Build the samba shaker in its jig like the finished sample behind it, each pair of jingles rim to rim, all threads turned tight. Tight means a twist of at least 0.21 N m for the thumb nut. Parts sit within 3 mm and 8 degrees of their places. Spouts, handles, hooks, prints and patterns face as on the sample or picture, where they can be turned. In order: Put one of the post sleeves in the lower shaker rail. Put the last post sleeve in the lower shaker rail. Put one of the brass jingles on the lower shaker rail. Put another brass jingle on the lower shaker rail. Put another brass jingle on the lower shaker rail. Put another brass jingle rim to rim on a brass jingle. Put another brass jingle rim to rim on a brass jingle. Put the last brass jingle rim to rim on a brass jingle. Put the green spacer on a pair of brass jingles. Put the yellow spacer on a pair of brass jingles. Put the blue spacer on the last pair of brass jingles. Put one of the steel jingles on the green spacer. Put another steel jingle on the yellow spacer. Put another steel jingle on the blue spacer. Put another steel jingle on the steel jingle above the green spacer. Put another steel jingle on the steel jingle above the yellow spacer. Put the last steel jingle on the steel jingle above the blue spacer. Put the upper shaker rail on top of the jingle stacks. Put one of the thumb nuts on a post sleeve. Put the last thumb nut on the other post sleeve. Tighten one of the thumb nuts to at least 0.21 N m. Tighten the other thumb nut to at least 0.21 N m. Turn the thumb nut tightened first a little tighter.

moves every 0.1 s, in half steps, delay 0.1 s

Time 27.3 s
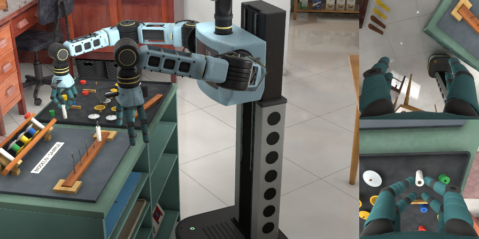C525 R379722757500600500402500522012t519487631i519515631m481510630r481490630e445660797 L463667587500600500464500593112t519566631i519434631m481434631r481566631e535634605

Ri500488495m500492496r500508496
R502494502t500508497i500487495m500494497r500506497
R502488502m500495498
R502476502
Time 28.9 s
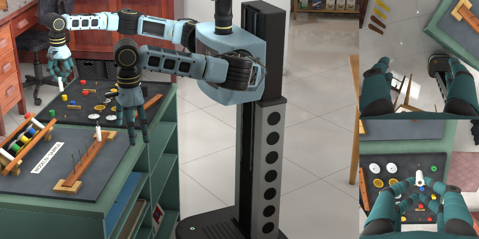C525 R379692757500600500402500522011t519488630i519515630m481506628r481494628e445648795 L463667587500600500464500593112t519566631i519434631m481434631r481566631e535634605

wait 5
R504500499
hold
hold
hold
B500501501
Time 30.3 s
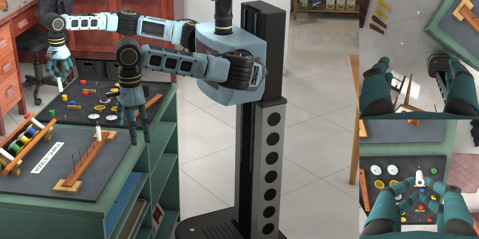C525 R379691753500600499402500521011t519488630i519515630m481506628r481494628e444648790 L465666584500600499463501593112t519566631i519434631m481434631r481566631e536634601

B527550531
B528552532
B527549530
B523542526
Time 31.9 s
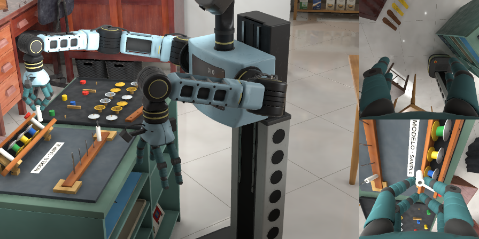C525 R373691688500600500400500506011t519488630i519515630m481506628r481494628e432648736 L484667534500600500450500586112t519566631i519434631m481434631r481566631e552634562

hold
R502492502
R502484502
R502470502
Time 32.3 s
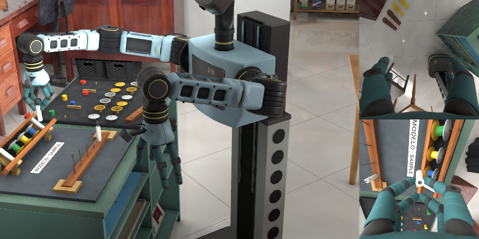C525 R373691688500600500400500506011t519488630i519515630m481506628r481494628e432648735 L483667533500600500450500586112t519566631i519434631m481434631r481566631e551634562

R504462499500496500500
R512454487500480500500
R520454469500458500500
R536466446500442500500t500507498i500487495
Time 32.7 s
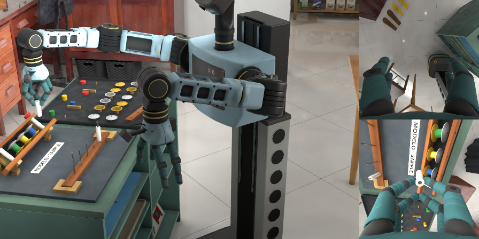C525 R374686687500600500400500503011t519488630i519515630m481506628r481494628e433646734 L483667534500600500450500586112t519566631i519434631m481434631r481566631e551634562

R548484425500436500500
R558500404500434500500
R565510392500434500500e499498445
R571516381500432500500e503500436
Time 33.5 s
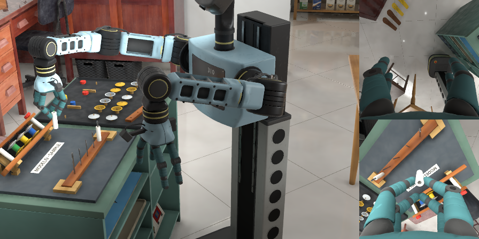C525 R392685655500600501425500434011t519488631i519515630m481506628r481494628e433645718 L484667533500600500450500586112t519566631i519434631m481434631r481566631e552634562

R558526406500434498500
R545532429500432500500
R533536450498436500500
R519534474498450500500
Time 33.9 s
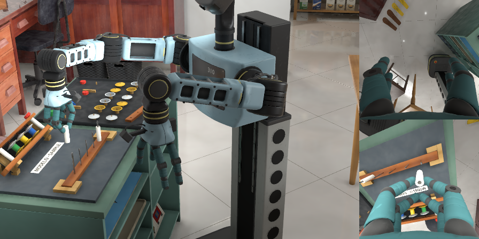C525 R403689637500600501456501410011t519488631i519514630m481506628r481494628e436647705 L484667533500600500450500586112t519566631i519434631m481434631r481566631e552634562

R510528490498466500500
R504518499
hold
hold
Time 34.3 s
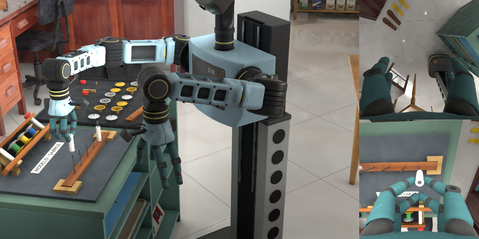C525 R405695634500600501479501402011t519488631i519514630m481506628r481494628e437649703 L484667533500600500450500586112t519566631i519434631m481434631r481566631e552634562

hold
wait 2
R501498506
R499498506
hold
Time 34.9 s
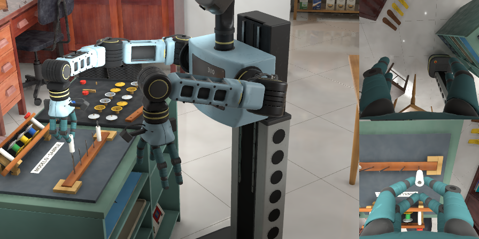C525 R405695634500600500479500402011t519488631i519514630m481506628r481494628e436650703 L484667533500600500450500586112t519566631i519434631m481434631r481566631e552634562

hold
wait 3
R501502506
R501506506
R501508506
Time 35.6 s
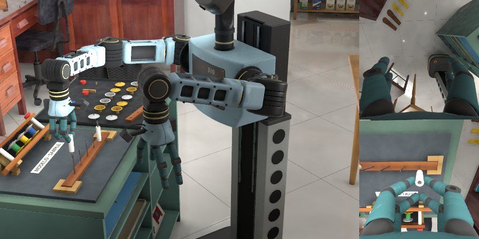C525 R405695634500600500479500402011t519488631i519514630m481506628r481494628e436650703 L484667533500600500450500586112t519566631i519434631m481434631r481566631e552634562

R501508504e502498498
R501510504
R501508504
hold
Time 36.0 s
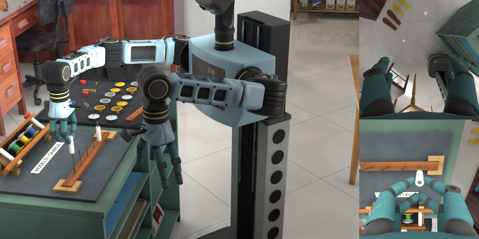C525 R405697634500600500479500402011t519488631i519514630m481506628r481494628e436650704 L484667533500600500450500586112t519566631i519434631m481434631r481566631e552634562

hold
hold
hold
R502512502
R502526502
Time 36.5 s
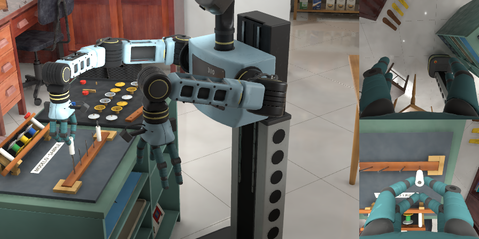C525 R405697634500600500479500402011t519488631i519514630m481506628r481494628e436650704 L484667533500600500450500586112t519566631i519434631m481434631r481566631e552634562

R501546504
R501558504
R501566504
R501566504
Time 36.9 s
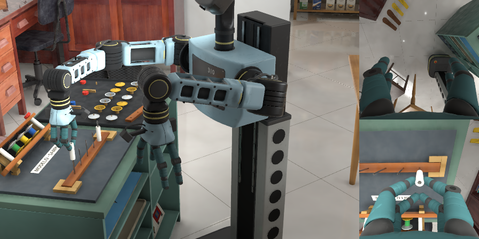C525 R405704634500600501479500402011t519488631i519514630m481506628r481494628e436653705 L484667533500600500450500586112t519566631i519434631m481434631r481566631e552634562

R503558504
R503546504t500505498i500491497m500497499r500504499
R500528502t500502499i500497499m500499499r500501499
Rt500499500i500501500m500501500r500499500
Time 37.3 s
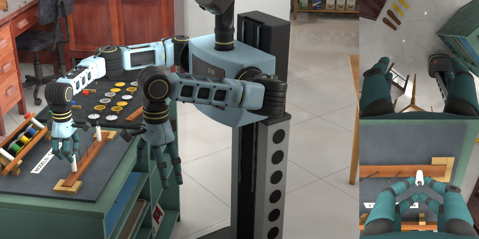C525 R405714634500600501479500402011t519488631i519515630m481506628r481494628e435658705 L484667533500600500450500586112t519566631i519434631m481434631r481566631e552634562

Rt500497500i500503500m500503500r500497500
Rt500495500i500505500m500505500r500495500
Rt500492500i500508500m500510502r500490502
Ri500505500m500511502r500489502
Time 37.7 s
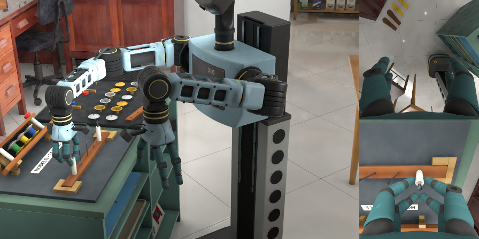C525 R405716634500600500479500402017t518485631i519517631m481509628r481491628e435659705 L484667533500600500450500586112t519566631i519434631m481434631r481566631e552634562

Rt500496500i500502500m500509502r500491502
Rm500506501r500494501
Rm500504501r500496501
hold
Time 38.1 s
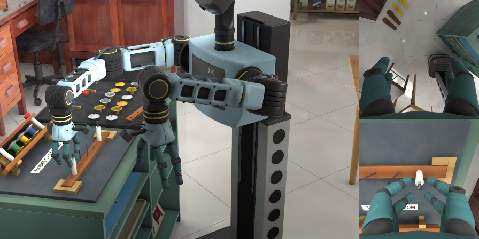C525 R405716634500600500479500402027t518478631i519522631m481519630r481481630e435659705 L484667533500600500450500586112t519566631i519434631m481434631r481566631e552634562

hold
R503490504
R503478504
R503462504
R501450504e503472495
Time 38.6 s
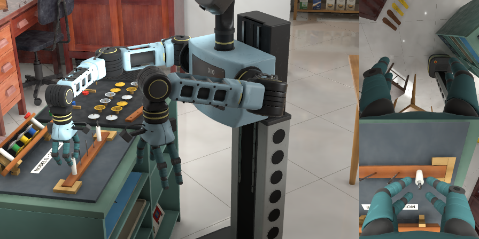C525 R405715634500600500479500402027t518478631i519522631m481521631r481479631e435658705 L484667533500600500450500586112t519566631i519434631m481434631r481566631e552634562

R501452504
R501460504
R500476502
hold
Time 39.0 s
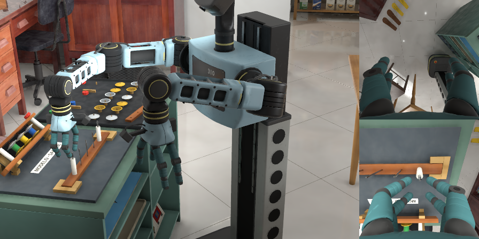C525 R405707634500600500479500402027t518478631i519522631m481521631r481479631e435654705 L484667533500600500450500586112t519566631i519434631m481434631r481566631e551634562

R500496502
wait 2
Rt500498501i500502501m500503501r500497501
Rt500487503i500513503m500513503r500487503
Rt500475504i500529504m500529504r500471504
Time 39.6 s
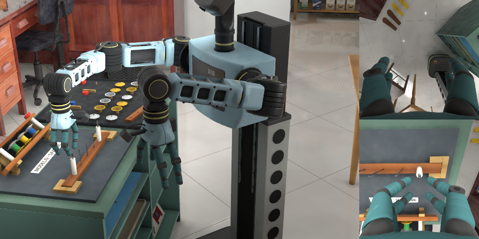C525 R405706634500600500479500402027t518478631i519522631m481522631r481479631e436654705 L484667533500600500450500586112t519566631i519434631m481434631r481566631e551634562

Rt500465501i500539501m500536501r500463501
Rt500467497i500534497m500535497r500465497
Ri500522496m500523496r500477496
hold
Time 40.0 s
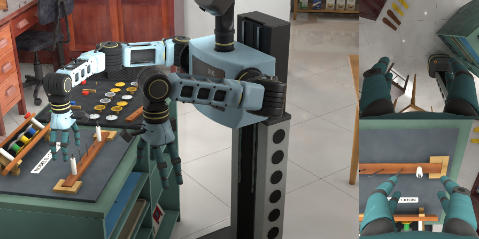C525 R405706634500600500479500402094t518445634i519555634m481554634r481446634e436654705 L484667533500600500450500586112t519566631i519434631m481434631r481566631e551634562

hold
hold
R501492504500506500500t500512500i500488500m500489500r500511500
R502484508500514500500i500488500
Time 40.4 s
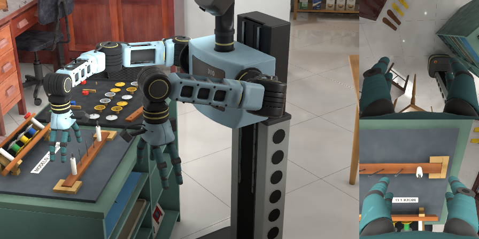C525 R405706634500600500479500402112t518435631i519565631m481566631r481434631e436654705 L484667533500600500450500586112t519566631i519434631m481434631r481566631e551634562

R506474519500524500500t500511500i500489500m500489500r500511500
R510472537500532500500t500510499i500490499m500490499r500510499
R513476561500536500500t500511497i500490499m500490499r500510499
R517482580500538500500t500511494i500489496m500489498r500510498
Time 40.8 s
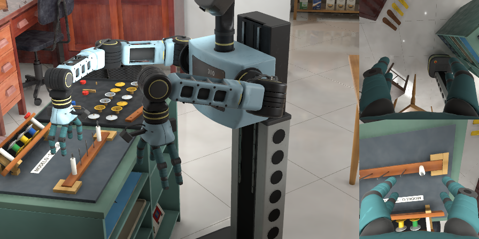C525 R406702637500600501465500406085t518450631i519551631m481552631r481448631e435652707 L484667533500600500450500586112t519566631i519434631m481434631r481566631e551634562

R519490602500538498500t500515485i500488488m500488490r500511490
R524496617500540498500t500516483i500483482m500485485r500514485
R528502633500540498500t500513486i500485484m500485483r500516483
R530504643500540498500t500509490i500488487m500488486r500513486e511500641
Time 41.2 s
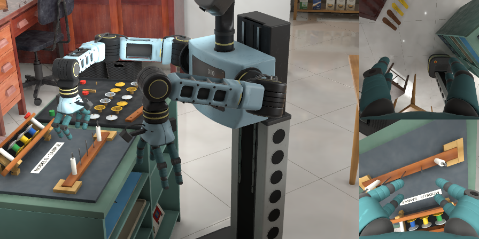C525 R409700654499600500445500416050t519469616i519535620m481536622r481463622e432652725 L484667533500600500450500586112t519566631i519434631m481434631r481566631e551634562

R531504649502538498500t500503497i500492492m500491490r500510490e523502640
R531504649502538498500t500503498i500497497m500497496r500504496
R531506649502538498500i500498498m500497497r500502497
R531506649502540498500m500499500r500501500
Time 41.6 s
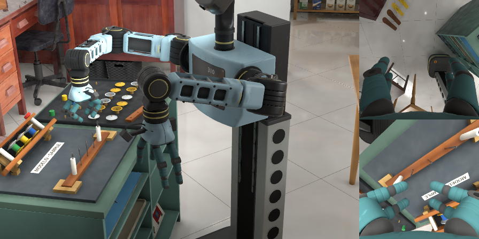C525 R413701678499600499428499431034t519475610i519525610m481526611r481474611e435652749 L484667534500600500450500586112t519566631i519434631m481434631r481566631e551634562

R531508649502540498500t500501499i500497499m500497499r500503499
R533512648502540498500i500499499m500499499r500501499
R532520646502538498500t500502499i500498499m500497499r500503499
R532530644502538498500t500499500i500501500m500500499r500500499
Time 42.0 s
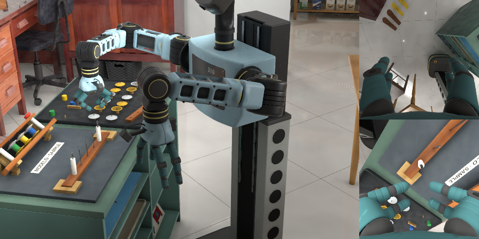C525 R418703703499600499414499449031t519476609i519524609m481524610r481476610e447655771 L483667534500600500450500586112t519566631i519434631m481434631r481566631e551634562

R530538645504538497500t500499500i500501500
R530542643504540499500m500501500
R530542643502540500500e624518564 Le498502500
R529542641502540500500
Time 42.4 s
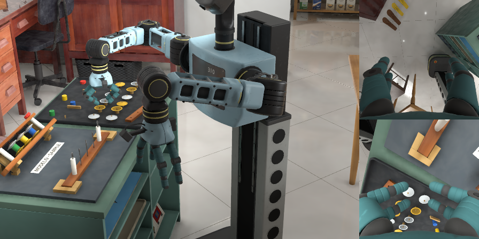C525 R423709727500600500405500470033t519475609i519524609m481524609r481476609e466658788 L483667534500600500450500586112t519566631i519434631m481434631r481566631e551634562

R530542635500538500500
R528542627502538498500
R526542613502538500500
R522542596502540500500
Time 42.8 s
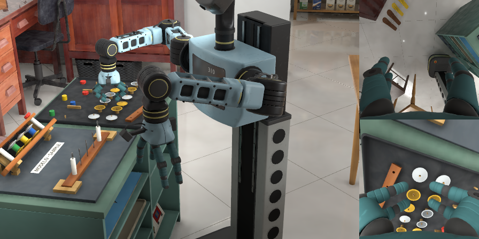C525 R428716749500600499400500492033t519475609i519524609m481524609r481476609e487660795 L484667534500600500450500586112t519566631i519434631m481434631r481566631e551634562

R515542572502540500500e552504505
R513542551502536500500
R508536529502528500500
R505528513502518500500
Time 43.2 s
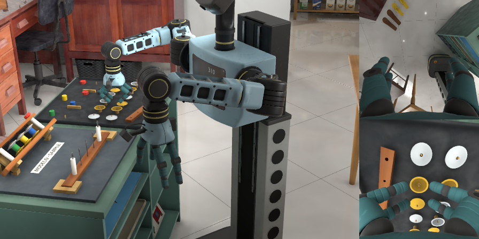C525 R430724761500600500401500515033t519475609i519524609m481524609r481476609e497660797 L483667534500600500450500586112t519566631i519434631m481434631r481566631e551634562

R503516504
hold
hold
hold
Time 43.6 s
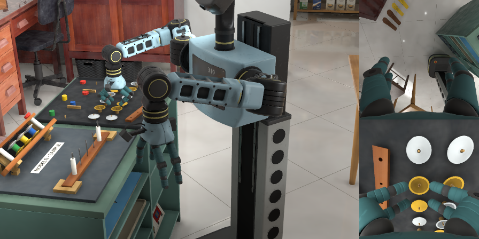C525 R430726762501600500402500520033t519475609i519524609m481524609r481476609e497660797 L483667534500600500450500586112t519566631i519434631m481434631r481566631e551634562

hold
hold
R502500500
R502500498
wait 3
R502510500
R502522500
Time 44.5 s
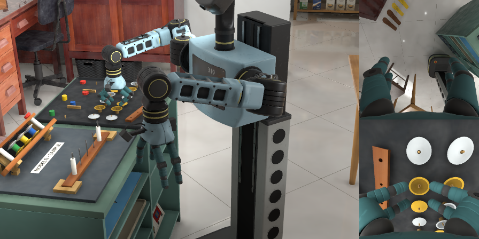C525 R430727762501600500402500520033t519475609i519524609m481524609r481476609e497660797 L483667534500600500450500586112t519566631i519434631m481434631r481566631e551634562

R502528500
R500526502
R502520502
R502512502
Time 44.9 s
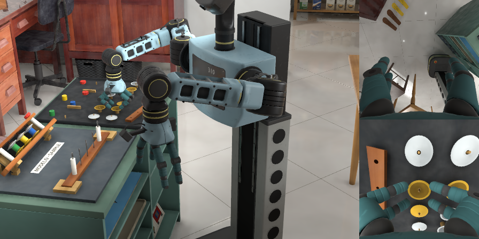C525 R430731762501600500402501520033t519475609i519524609m481524609r481476609e496660797 L483667534500600500450500586112t519566631i519434631m481434631r481566631e551634562

R502506500
hold
hold
Rt500505500i500495500m500495500r500505500
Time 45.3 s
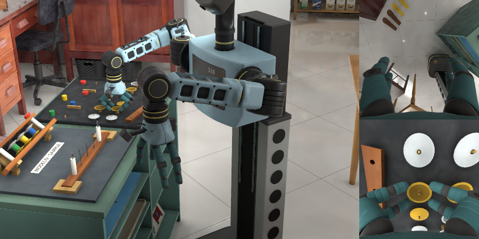C525 R430732762501600500402500520033t519475609i519524609m481524609r481476609e496660797 L483667534500600500450500586112t519566631i519434631m481434631r481566631e551634562

hold
Rt500505500i500495500m500495500r500505500
Rt500505500i500495500m500495500r500505500
Rt500501500i500499500m500499500r500501500
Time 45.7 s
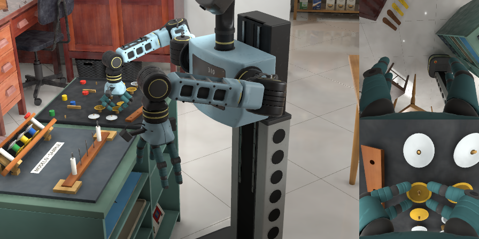C525 R430732762501600500402500520023t519480609i519520609m481520609r481480609e496660797 L483667534500600500450500586112t519566631i519434631m481434631r481566631e551634562

Rt500502499i500497499m500497499r500503499
Ri500497499m500497499r500503499
hold
Rm500497499
